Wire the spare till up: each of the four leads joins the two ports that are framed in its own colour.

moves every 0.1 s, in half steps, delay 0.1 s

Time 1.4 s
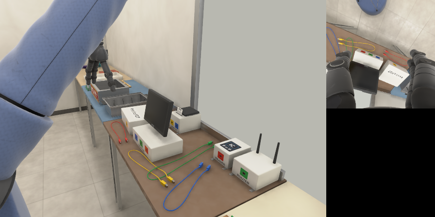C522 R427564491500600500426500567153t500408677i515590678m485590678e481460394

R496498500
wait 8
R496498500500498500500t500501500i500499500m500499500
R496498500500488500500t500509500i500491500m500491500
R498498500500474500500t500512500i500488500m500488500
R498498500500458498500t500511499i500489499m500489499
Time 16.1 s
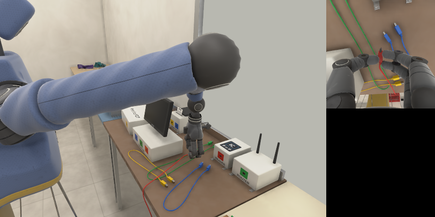C522 R535646469498600504525504403006t500485657i515513660m485513660e525517367

R536508612504456498500
R508512619504462498500
R488512622504466498500
R480516617504470498500e496512612
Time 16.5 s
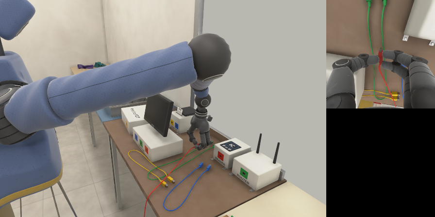C522 R544649494495600505557507418006t500485657i515513660m485513660e527518389

R478518611504472500500
R481528585502478500500
R487538555502486500500
R495542526
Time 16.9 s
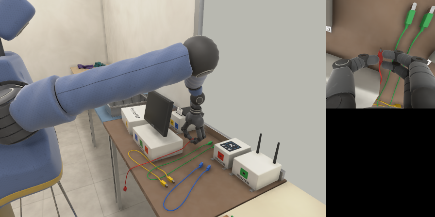C522 R540655515493600505572508431006t500485657i515513660m485513660e525521411

R498536508t500504499
R498520500502500498500
hold
Rt500505498i500495499m500492496
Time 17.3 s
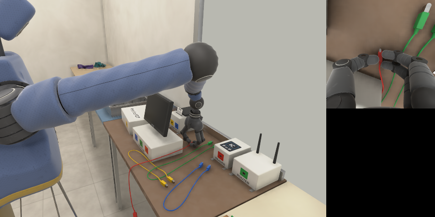C522 R540661517494600506573509432005t500485658i515512659m485512660e526526415

hold
hold
Rm500493496
Rt500502499i500498499m500497498
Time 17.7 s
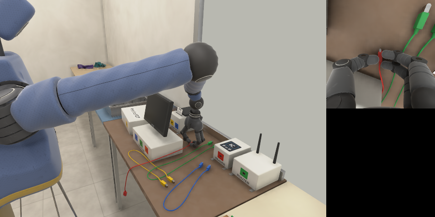C522 R540661517494600506573509432005t500485658i515512659m485512660e526526415

Rt500499500i500501500m500501500
Rt500498500i500502500m500502500
Rt500497500i500503500m500503500
Rt500496500i500504500m500504500
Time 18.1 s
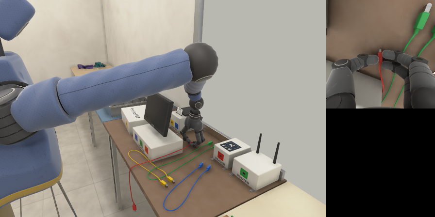C522 R540661517494600506573509432008t500483658i515513659m485514660e526526415

Rt500495500i500506500m500506500
Rt500497501i500505501
hold
hold
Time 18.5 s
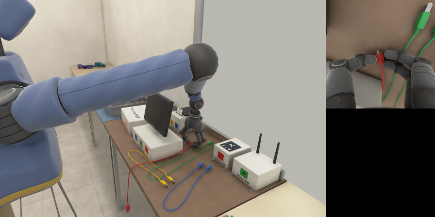C522 R540662517494600506573509432018t500478658i515519659m485519660e526526415

hold
Ri500501500
hold
hold
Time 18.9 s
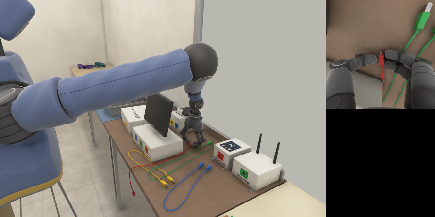C522 R540662517494600506573509432019t500478659i515520660m485520660e526526415

hold
hold
hold
hold
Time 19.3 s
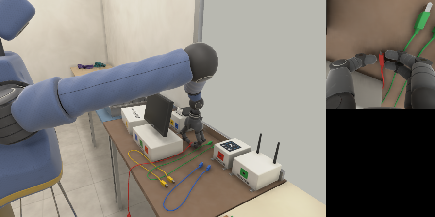C522 R540662517494600506573509432020t500478659i515520660m485520660e526526415

R498496502
hold
R496496500
R496496500
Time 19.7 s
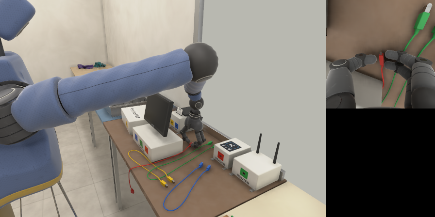C522 R540661517494600506573509432020t500478659i515520660m485520660e526526415

hold
hold
hold
hold
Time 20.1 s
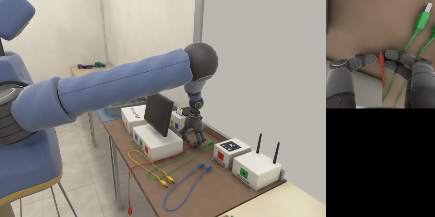C522 R540661517494600506573509432020t500478659i515520660m485520660e526526415

hold
hold
hold
hold
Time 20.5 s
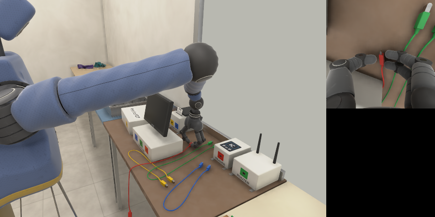C522 R540661517494600506573509432020t500478659i515520660m485520660e526526415

hold
hold
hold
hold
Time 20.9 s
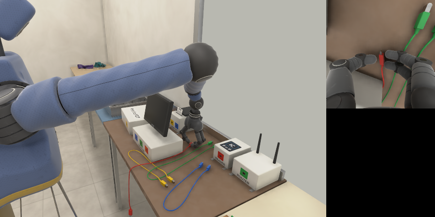C522 R540661517494600506573509432020t500478659i515520660m485520660e526526415

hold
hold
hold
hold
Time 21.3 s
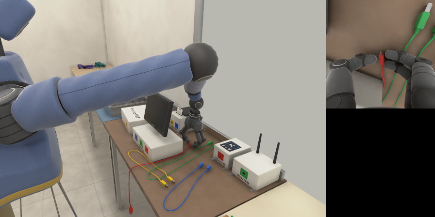C522 R540661517494600506573509432020t500478659i515520660m485520660e526526415

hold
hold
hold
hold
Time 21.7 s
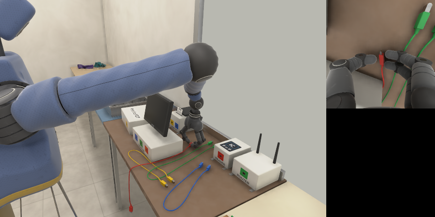C522 R540661517494600506573509432020t500478659i515520660m485520660e526526415

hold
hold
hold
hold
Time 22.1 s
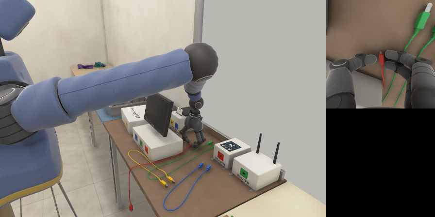C522 R540661517494600506573509432020t500478659i515520660m485520660e526526415

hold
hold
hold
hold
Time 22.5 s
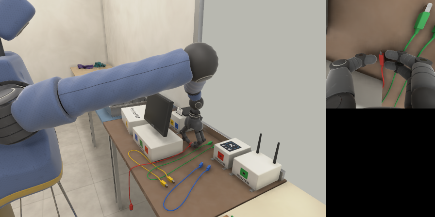C522 R540661517494600506573509432020t500478659i515520660m485520660e526526415

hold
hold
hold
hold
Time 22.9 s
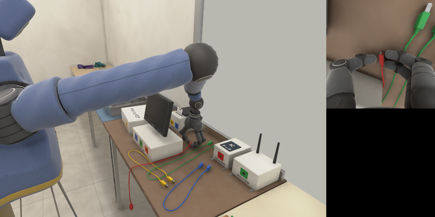C522 R540661517494600506573509432020t500478659i515520660m485520660e526526415

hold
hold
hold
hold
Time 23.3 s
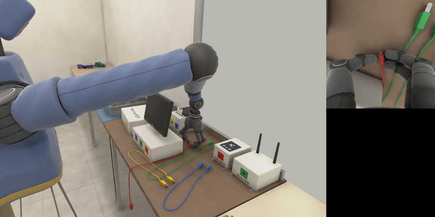C522 R540661517494600506573509432020t500478659i515520660m485520660e526526415

R498476500t500501500m500499500
R498452496500506500500
R497436482500526500500
R496438464500546500500
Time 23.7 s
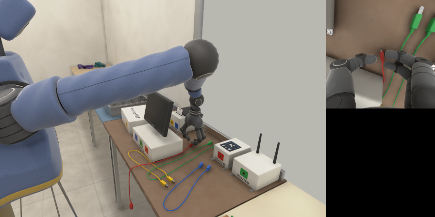C522 R540655516494600507570509429018t500479659i515520660m485519660e526523413

R497452452500562500500
R495468446500572502500e509506434
R493482448500576502500e507508436
R493486450500578500500
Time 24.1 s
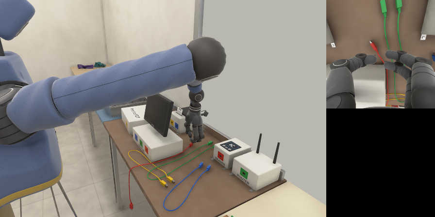C522 R540647507497600509537509407018t500479659i515520660m485519660e527521399

R489488451500578500500
R487492451500578500500
R486494453500578500500
R484496455498578500500e504516464
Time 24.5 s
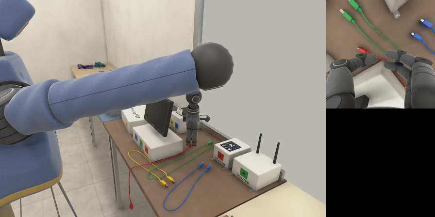C522 R538645495503599510473510404018t500479659i515520660m485519660e528524386

R482496459500576502500e502512470
R480498459500576502500e501512472
R480498459500578500500e501514476
R478496461498578500500e499502482
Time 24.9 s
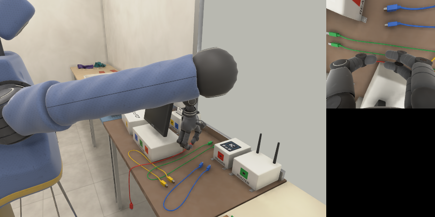C522 R535645486507600507425510434018t500479659i515520660m485519660e528526378

R476498463498578500500e494480494
R476498463500578500500e492476494
R478496465500578500500e497490490
R476498463500578500500e494480496
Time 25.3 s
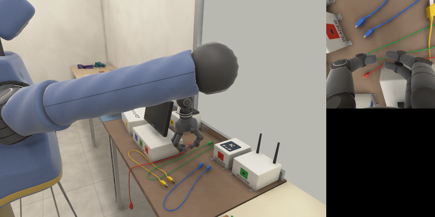C522 R530645478510599502402510485018t500479659i515520660m485519660e527523375

R476500465500578500500e494478500
R474498467500576500500e496492494
R472500466498576502500e501508490
R472498468500578502500e494484498
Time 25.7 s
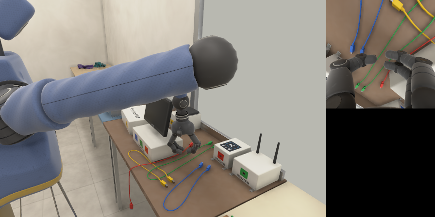C522 R526645470509599497409510541018t500479659i515520660m485519660e526519373

R472498468500578500500e494482496
R470496470498578500500e499496490
R470500470498578502500e503516482
R472500470500578500500e501516476
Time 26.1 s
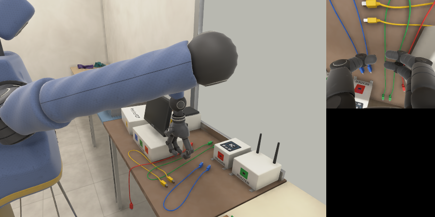C522 R520645463506600492446510584018t500479659i515520660m485519660e525517372

R470502468500578500500e497504478
R470502468500578500500e491482481
R470502470500576500500e493492476
R468502470500576502500e498514464
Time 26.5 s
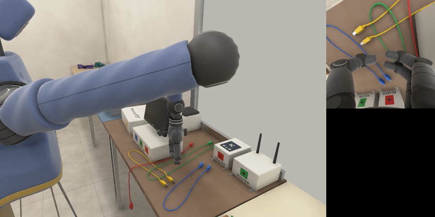C522 R514646456501600490501510600018t500479659i515520660m485519660e524516367

R468506470500578502500e500526456
R470508468500578500500e498526454
R472514468500576500500e499532450
R476520469500570502500e499536450
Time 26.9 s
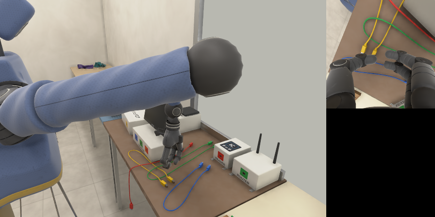C522 R507648449495600492555510583018t500479659i515520660m485519660e524519359

R485532473500548502500
R495538480500526500500
R499524488500510500500
R498506496
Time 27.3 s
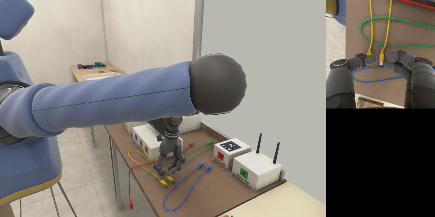C522 R505655444492599494577510563018t500479659i515520660m485519660e524526352

hold
hold
hold
hold
R506508494
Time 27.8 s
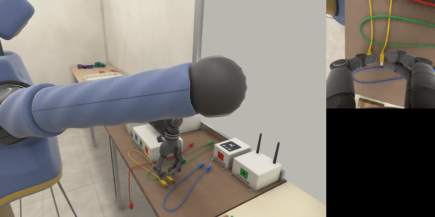C522 R505655444492599494577510562018t500479659i515520660m485519660e524527351

R513518491500496500500
R510524493
R502520498
R498512502
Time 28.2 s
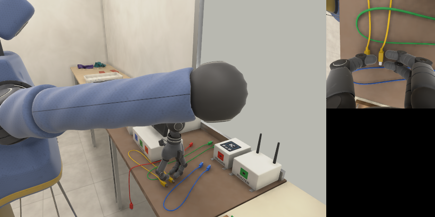C522 R508660442491599494576511564018t500479659i515520660m485519660e524529350

hold
hold
Rt500504500i500496500m500496500
Rt500505500i500495500m500495500
Rm500495500
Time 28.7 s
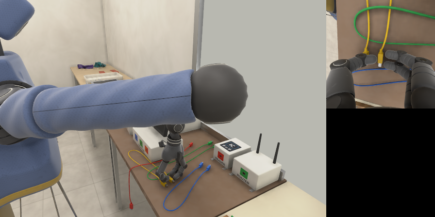C522 R508661443492599494576510564017t500480659i515519660m485518660e525530351

Rt500504500i500495500m500496500
Rt500500499i500499500m500499500
Rt500501498i500499499m500499499
hold
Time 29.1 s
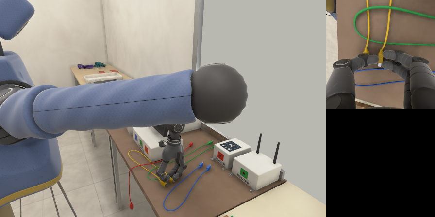C522 R508661443492599494576510564008t500484659i515514660m485514660e525530351

R506498508t500503499i500498499m500498499
R515496515m500497499e501494514
R519496519i500498499e503496518
R519496517m500498499
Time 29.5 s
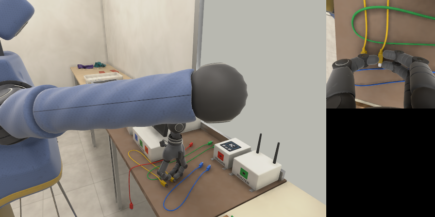C522 R509661444492599494576511564007t500485658i515514659m485514659e525530352

R512498509t500501499i500499500m500499500
R502498504t500499499i500501500m500501500
Rt500498499i500503500m500503500
Rt500496500i500505500m500504500
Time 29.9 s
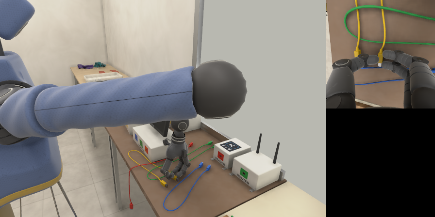C522 R512661446492599494576511564007t500484658i515514659m485513660e525529354

Rt500495500i500505500m500505500
Rt500496501
Ri500502501
R498498500500500498500m500502501
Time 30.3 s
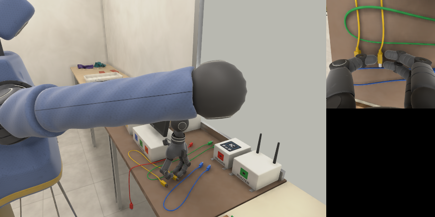C522 R512661446492599494576510564017t500479658i515519659m485518660e525530354

R494504504507496490500
R488510505513494483500
R488512503511494487500
R494510502
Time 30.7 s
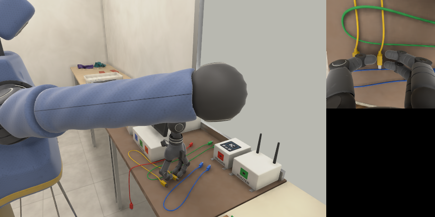C522 R511662447498600498575503566019t500478658i515520660m485520660e525531352

R500506502
hold
hold
Rm500501500
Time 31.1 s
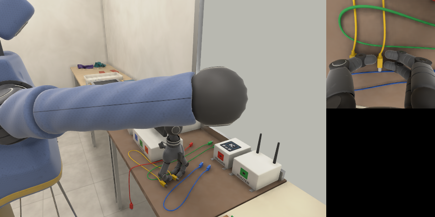C522 R511664447500600500574500567019t500479658i515519660m485519660e525532351

Ri500501500
Ri500501501
Rt500500501
Ri500502501m500501501
R498498500i500501500
R498486502494490496500i500501501m500500501
R498476504489480489500e506472540
R500476508491484489500m500499500e504474540
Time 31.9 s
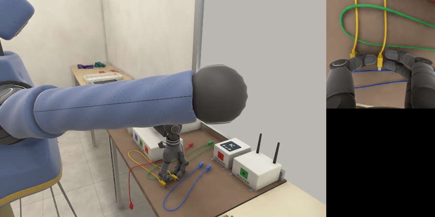C522 R511662447502600498571500571020t500479659i515520660m485520661e525531352

R502486508494492494500i500499500e501482528
R504496506494498496500e503492524
R506496506494500494500
R504494508494500494500t500502499i500498499m500498499
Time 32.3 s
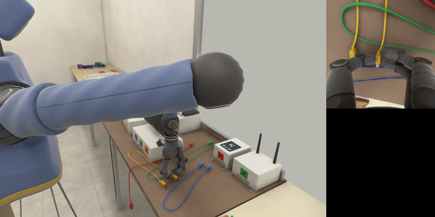C522 R512660449508599493567500574019t500479659i515520661m485520661e526526360

R502494506t500504498i500497498m500497498
R502494506498500498500t500505497i500496498m500496498
R504496506t500504500i500496500m500496500
R506496508i500496501m500496501
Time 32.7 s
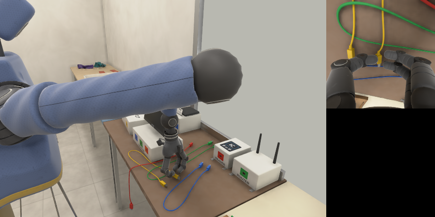C522 R514660450510599491567500574012t500483657i515517659m485517659e526525364

R506498508t500498501i500501501m500501501
R504502506t500501500i500499500m500499500
R502504506t500502500i500499500m500499500
R502502504t500501500
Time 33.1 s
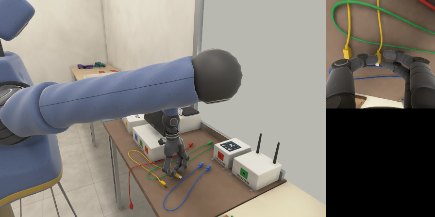C522 R515660451510599491567500574009t500484658i515515660m485515660e527525366

Rt500502499i500497499m500497499
Rt500503498i500496498m500496498
Rt500503499
Rt500499502i500501501m500501501
